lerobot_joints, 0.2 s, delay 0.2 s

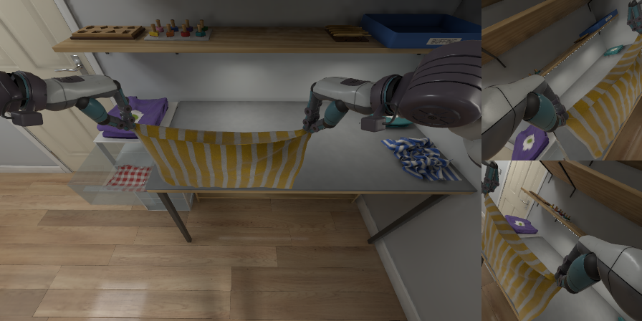R joints 73 71 -47 142 55 -65 46, 551 -180 1190, 27 13 -96, 86 41 30, 0, tips 19 50 153, 31 58 153, 3 59 154. L joints 34 81 -7 136 70 -54 27, 558 291 1191, 26 -13 -96, -86 42 -29, 0, tips 17 -51 153, 29 -57 153, 3 -61 154. Torso joints 522. Base. Head 0 49. Camera 161 0 1493, 66 0 -75, 0 -100 0
{"right_j1.pos": 73.0, "right_j2.pos": 70.7, "right_j3.pos": -46.8, "right_j4.pos": 142.1, "right_j5.pos": 54.9, "right_j6.pos": -64.8, "right_j7.pos": 46.0, "right_grip.pos": 0, "right_thumb_x.pos": 19.4, "right_thumb_y.pos": 49.6, "right_thumb_z.pos": 153.0, "right_index_x.pos": 30.5, "right_index_y.pos": 58.0, "right_index_z.pos": 153.4, "right_middle_x.pos": 3.5, "right_middle_y.pos": 59.5, "right_middle_z.pos": 154.2, "left_j1.pos": 33.9, "left_j2.pos": 80.6, "left_j3.pos": -6.9, "left_j4.pos": 135.9, "left_j5.pos": 69.6, "left_j6.pos": -54.0, "left_j7.pos": 26.7, "left_grip.pos": 0, "left_thumb_x.pos": 17.5, "left_thumb_y.pos": -50.9, "left_thumb_z.pos": 152.9, "left_index_x.pos": 29.5, "left_index_y.pos": -57.4, "left_index_z.pos": 153.0, "left_middle_x.pos": 3.1, "left_middle_y.pos": -61.0, "left_middle_z.pos": 154.4, "t1.pos": 521.9, "forward.pos": 0.0, "left.pos": 0.0, "turn_left.pos": 0.0, "pan.pos": 0.0, "tilt.pos": 48.7}

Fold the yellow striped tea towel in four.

{"right_j1.pos": 72.8, "right_j2.pos": 70.9, "right_j3.pos": -46.8, "right_j4.pos": 142.4, "right_j5.pos": 54.8, "right_j6.pos": -64.7, "right_j7.pos": 46.2, "right_grip.pos": 0, "right_thumb_x.pos": 26.6, "right_thumb_y.pos": 86.9, "right_thumb_z.pos": 134.7, "right_index_x.pos": 27.5, "right_index_y.pos": 35.9, "right_index_z.pos": 142.0, "right_middle_x.pos": 6.6, "right_middle_y.pos": 48.1, "right_middle_z.pos": 147.8, "left_j1.pos": 32.6, "left_j2.pos": 81.4, "left_j3.pos": -6.2, "left_j4.pos": 136.2, "left_j5.pos": 69.6, "left_j6.pos": -53.1, "left_j7.pos": 27.1, "left_grip.pos": 0, "left_thumb_x.pos": 26.4, "left_thumb_y.pos": -88.5, "left_thumb_z.pos": 134.3, "left_index_x.pos": 27.7, "left_index_y.pos": -37.2, "left_index_z.pos": 142.2, "left_middle_x.pos": 7.4, "left_middle_y.pos": -47.8, "left_middle_z.pos": 147.3, "t1.pos": 521.9, "forward.pos": 0.1, "left.pos": 0.0, "turn_left.pos": 0.0, "pan.pos": 0.0, "tilt.pos": 48.6}
